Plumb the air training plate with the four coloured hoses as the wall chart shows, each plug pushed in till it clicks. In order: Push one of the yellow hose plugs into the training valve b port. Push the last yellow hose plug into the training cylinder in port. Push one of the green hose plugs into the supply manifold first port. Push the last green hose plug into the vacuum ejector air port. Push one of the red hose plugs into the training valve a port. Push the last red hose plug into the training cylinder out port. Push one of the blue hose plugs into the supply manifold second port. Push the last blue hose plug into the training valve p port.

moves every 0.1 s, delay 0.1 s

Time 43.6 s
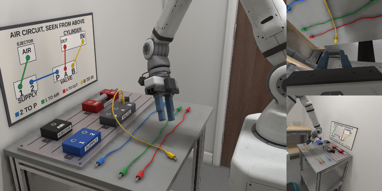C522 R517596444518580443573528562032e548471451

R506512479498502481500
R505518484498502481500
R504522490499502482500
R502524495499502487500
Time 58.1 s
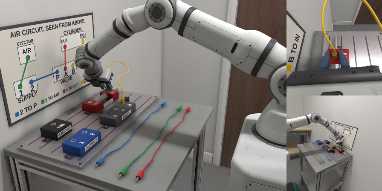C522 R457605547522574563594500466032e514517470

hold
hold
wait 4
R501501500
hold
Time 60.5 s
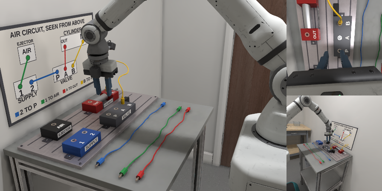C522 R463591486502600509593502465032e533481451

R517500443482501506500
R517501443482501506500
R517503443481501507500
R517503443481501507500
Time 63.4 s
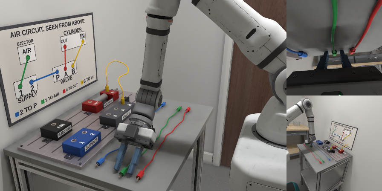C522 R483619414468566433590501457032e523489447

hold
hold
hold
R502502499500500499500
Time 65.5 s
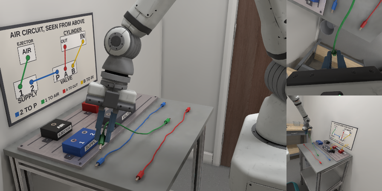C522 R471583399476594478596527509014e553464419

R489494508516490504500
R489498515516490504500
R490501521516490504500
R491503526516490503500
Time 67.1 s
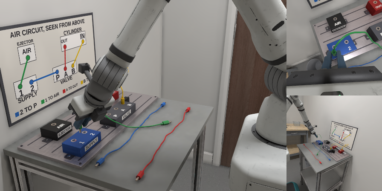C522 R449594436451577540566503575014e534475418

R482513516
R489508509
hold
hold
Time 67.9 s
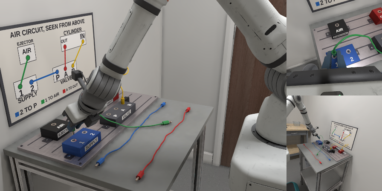C522 R444598440449575542564501577014e529480419

R499514498
R500511499
R501509500500499500500
R501508500
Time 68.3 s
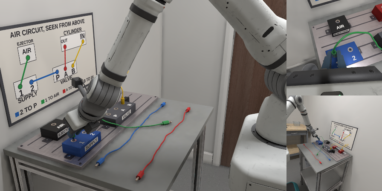C522 R444603440449575542564501577014e526482419

R500506500
hold
R500504500500500499500
hold
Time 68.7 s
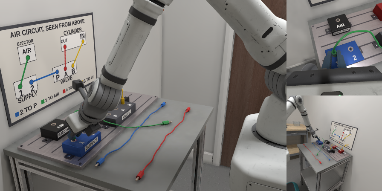C522 R444604440448574542564500577014e525483419

hold
R500506500
R500509500
R500513500
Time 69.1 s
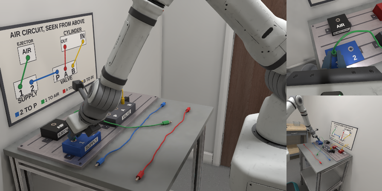C522 R444605440448574543564500577014e525484419

R500515500
R500514500
hold
R500504500
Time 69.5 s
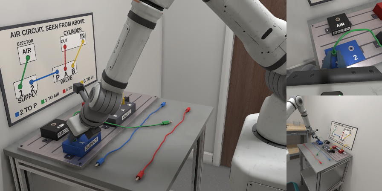C522 R444606440447573543564500577014e523485418

R500499500
R501498499
hold
R501498499
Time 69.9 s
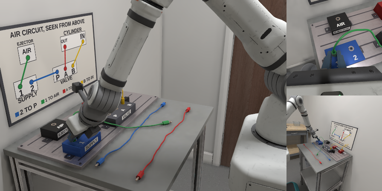C522 R444606440449575542564500577014e524484419

hold
R501498499500500500518
hold
hold
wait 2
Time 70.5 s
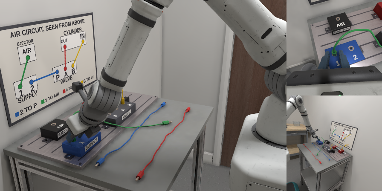C522 R444606440449574542564500577032e524484419

hold
hold
hold
R508493494
R517486486500500499500
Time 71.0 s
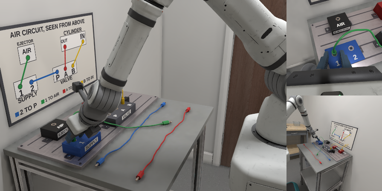C522 R445605439449575542564500577032e525483418

R524477480499497495500
R526474480499495490500
R526475486499493485500
R525480492498491483500
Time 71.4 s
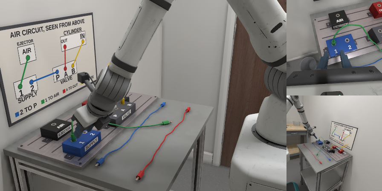C522 R455595431456581539558493581032e537473416

R525488503497490482500
R527494513497490482500
R528499521497490482500
R528501525498490482500
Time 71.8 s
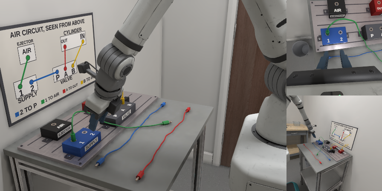C522 R466591436472591531543483589032e544468421

R528502528498490482500
R528502528498490482500
R529503528498490482500
R529503528498490482500
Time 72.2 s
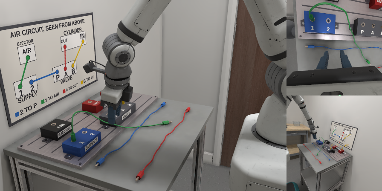C522 R478592448492596525525477594032e546468428

R528502529498491482500
R528502529498491482500
R528502528498490483500
R528502528499490483500
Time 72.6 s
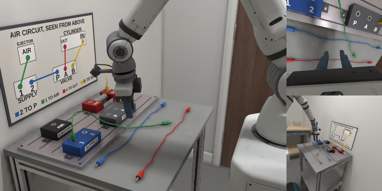C522 R490594460513596523505476597032e544469434

R528502528499490482500
R528502529498491482500
R528502529498491483500
R528502529499490483500
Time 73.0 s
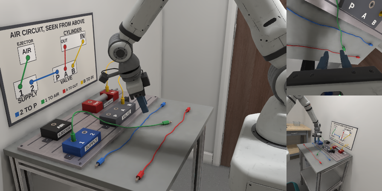C522 R502595472533591524486480597032e541472440

R528502528499490482500
R527503527499490482500
R525507525498490483500
R521511521498490483500
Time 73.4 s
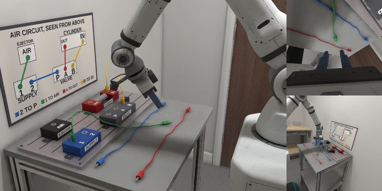C522 R513597483551581528468488594032e537476446

R516517516499491483500
R511523512499491483500
R506527506499493487500
R502526503500496493500
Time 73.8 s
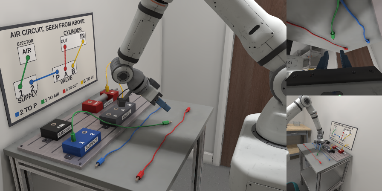C522 R518606489565568533455499589032e526487451

R501516500500498497500
hold
hold
hold
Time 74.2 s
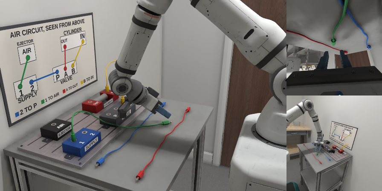C522 R518610489566567534454500589032e523491452

R500508500500503501500
R500516499500505500500
R500518499500505500500
R500515499500504500500
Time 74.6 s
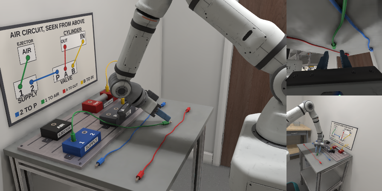C522 R518615488568567531458500591032e521495454

R501512499
R500510499500501500500
R500506500
R500502500
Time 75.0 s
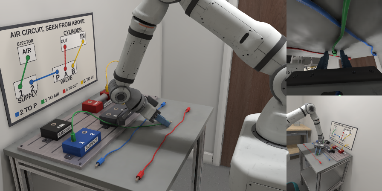C522 R518619488569566529461500592032e518498455

hold
hold
R500502500500500500468
hold
hold
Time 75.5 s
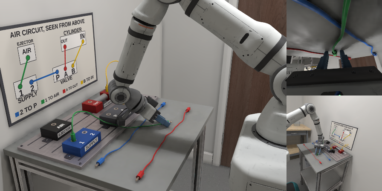C522 R518619488569566530461499592032e518498455

R500501500499500501500
hold
hold
hold
hold
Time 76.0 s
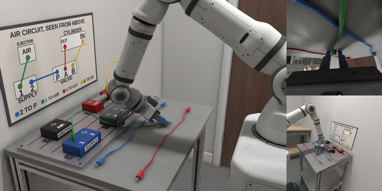C522 R518619488568567530461499592015e519498455

hold
hold
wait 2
R498487499499500501500
R495471499498500503500
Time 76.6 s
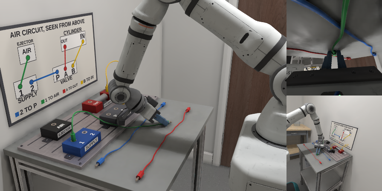C522 R518619488568567529461500592014e519496454

R491459498496500509500
R488457498494501514500
R483461497493501517500
R478467497493501518500
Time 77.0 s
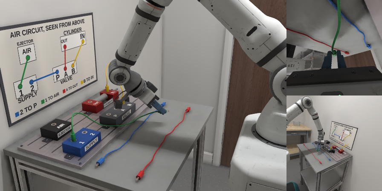C522 R513602487557578525461500592014e533481451

R471474496493501519500
R466479495492501519500
R461486494492500519500
R458491494492500519500
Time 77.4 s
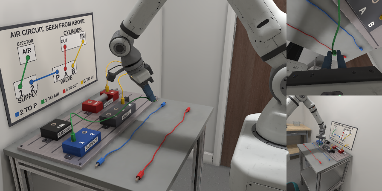C522 R501592485535593515462499592014e542473448

R454495493493501519500
R452497493493501519500
R451498492492501519500
R450498493492501519500
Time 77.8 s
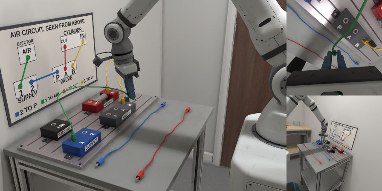C522 R481589482508600505463499593014e542473449

R451498493492501519500
R451499492492500519500
R452501490492500520500
R452503489493501520500
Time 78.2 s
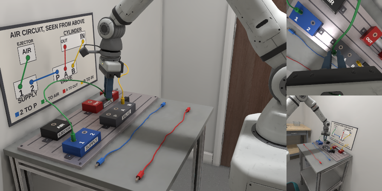C522 R461588479482598493464499593014e539476451

R454505489493501519500
R456507488492500518500
R458509487492500518500
R459511486493501517500
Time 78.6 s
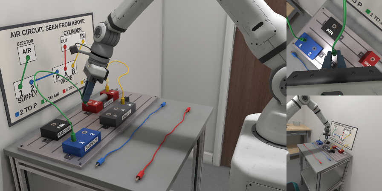C522 R442590475457589484464500593014e533482453

R461512486494501516500
R463513487495501515500
R467513488496500510500
R473511489498500505500
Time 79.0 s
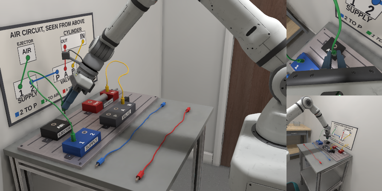C522 R426595470439576478466500594014e525490454

R484507492
R495502497
hold
hold
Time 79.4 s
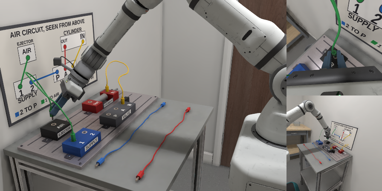C522 R420597467437574477466500594014e522493454

hold
hold
R500506501
R500512501
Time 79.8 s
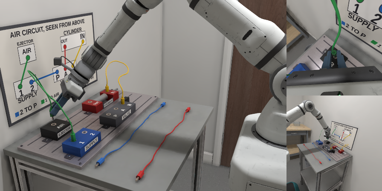C522 R420597467437574477465500594014e522493454

R500514501
R500511501
R501509500
R500508500
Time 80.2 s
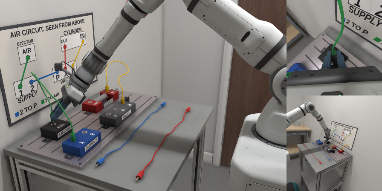C522 R420602468437574477465500594014e520496455

R500507500
hold
hold
R500503499
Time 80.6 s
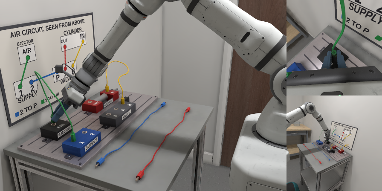C522 R420604468437574477465500594014e520497455

R500506499
R500510500
R500513500
R500516500
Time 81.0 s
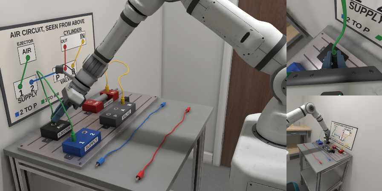C522 R420604468436574477465500594014e519497456

hold
hold
R501504500
R501499500
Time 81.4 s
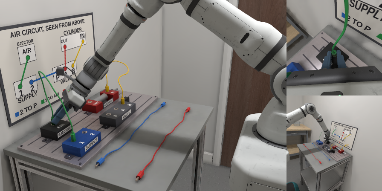C522 R420606468436573477465500594014e519498456

R501497500
hold
hold
R501497500500500500518
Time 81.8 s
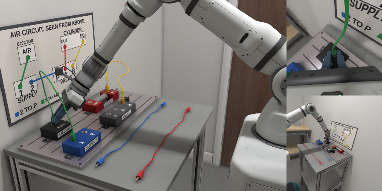C522 R420606468437575477465500594014e519497455

hold
hold
hold
hold
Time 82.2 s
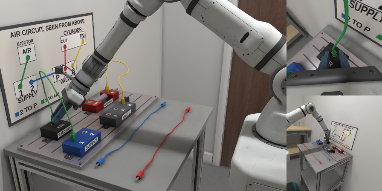C522 R421605468437574477465500594032e520497455

hold
hold
hold
R510494503
R521486507
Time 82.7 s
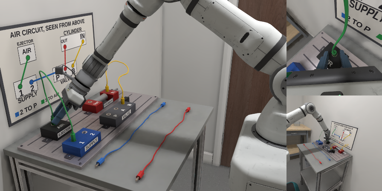C522 R422604468438575477465500594032e520496456

R530476511503498497500
R534472512506496493500
R538472514509495489500
R543477517511494487500
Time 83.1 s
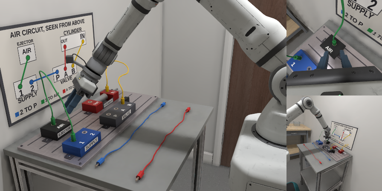C522 R435594473445581480461496592032e531484455

R547486519512493486500
R550494520512493485500
R552498521512494485500
R553500521513494485500
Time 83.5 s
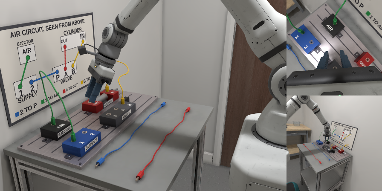C522 R456590481463593491451489587032e540476453

R553500522513493485500
R552501522513493484500
R552501522513493484500
R552502521513494485500
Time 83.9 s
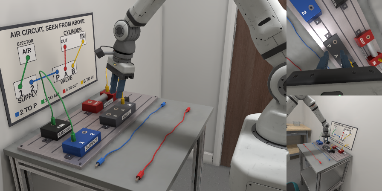C522 R477590490484598506441486579032e547471452

R553502522513494485500
R553503522513493485500
R552504522512493485500
R552504521512493485500
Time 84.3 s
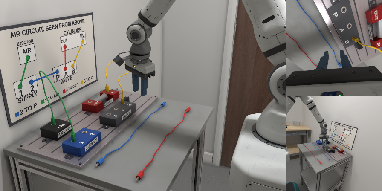C522 R499592499502597522431486570032e553468451

R552504522513494485500
R552504521514493485500
R552505521513493485500
R551505521513493485500
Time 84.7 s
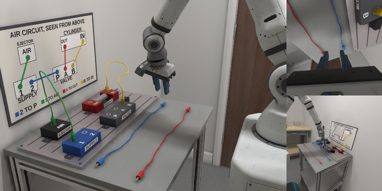C522 R521594508519590540422489561032e556467452

R549507521513494486500
R546510520513494486500
R537519516513493485500
R525527511512493486500
